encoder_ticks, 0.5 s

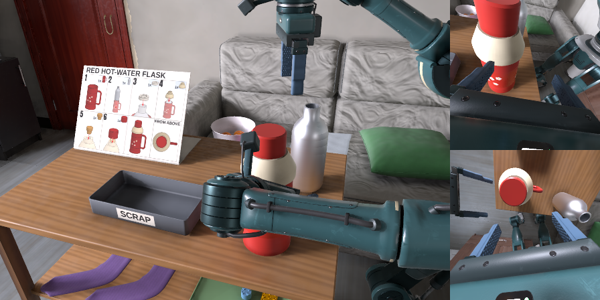R joints 125 13 -101 69 -58 101 -124, 483 -49 384, -1 -1 -100, 0 -100 1, 97. L joints 85 25 -90 49 150 -96 83, 518 79 217, -49 -74 -46, -84 55 1, 110. Torso joints 344. Base. Camera 620 603 596, -1 -88 -48, -100 3 -4
3466,2197,902,2833,1392,3192,633,97,3020,2328,1021,2606,3756,959,2988,110,344,0,0,2048

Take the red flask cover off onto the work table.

3422,2132,885,2725,1365,3177,582,97,2694,2336,1324,2600,3724,1119,2940,110,341,0,0,2048
